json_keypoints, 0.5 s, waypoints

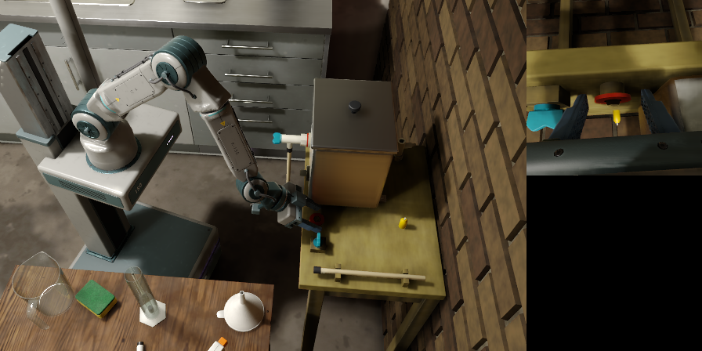R 697 0 882, 73 24 -64, -32 95 0, 61. Base. Camera 833 -718 2021, -23 56 -80, 93 35 -2
{"arm": {"points": [609.3, -28.9, 959.1, 709.8, -38.1, 882.6, 684.0, 38.7, 882.4]}, "base": [0.0, 0.0, 0.000]}

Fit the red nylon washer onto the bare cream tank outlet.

{"arm": {"points": [609.0, -29.8, 959.1, 705.5, -26.7, 882.7, 687.9, 25.4, 882.5]}}
